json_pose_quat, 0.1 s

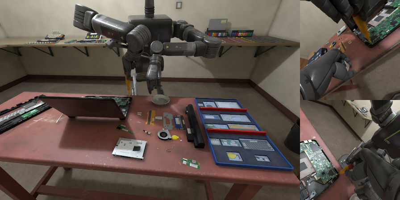R 459 -182 142, -4 -12 -99, -97 -22 7, 8, tips 15 30 124, 16 61 126, 7 45 63, -10 43 56, -22 41 51. L 449 -62 43, 0 0 -100, -94 33 0, 9, tips 15 -30 125, 15 -64 126, 6 -43 75, -10 -40 66, -21 -39 60. Base. Camera 1098 -164 399, -83 12 -54, 16 99 -2
{"right": {"position": [0.459, -0.182, 0.142], "rotation": [0.058, 0.782, -0.620, 0.020], "gripper": 0.008, "thumb": [0.015, 0.030, 0.124], "index": [0.016, 0.061, 0.126], "middle": [0.007, 0.045, 0.063], "ring": [-0.010, 0.043, 0.056], "little": [-0.022, 0.041, 0.051]}, "left": {"position": [0.449, -0.062, 0.043], "rotation": [0.001, 0.577, -0.817, 0.001], "gripper": 0.009, "thumb": [0.015, -0.030, 0.125], "index": [0.015, -0.064, 0.126], "middle": [0.006, -0.043, 0.075], "ring": [-0.010, -0.040, 0.066], "little": [-0.021, -0.039, 0.060]}, "base": [0.000, 0.000, 0.000]}

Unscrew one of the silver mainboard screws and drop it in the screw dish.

{"right": {"position": [0.459, -0.183, 0.142], "rotation": [0.056, 0.785, -0.616, 0.021], "gripper": 0.000, "thumb": [0.016, 0.039, 0.122], "index": [0.017, 0.051, 0.123]}, "left": {"position": [0.450, -0.063, 0.043], "rotation": [0.001, 0.577, -0.817, 0.000], "thumb": [0.015, -0.029, 0.124], "middle": [0.006, -0.044, 0.074], "ring": [-0.010, -0.039, 0.066], "little": [-0.021, -0.039, 0.059]}}
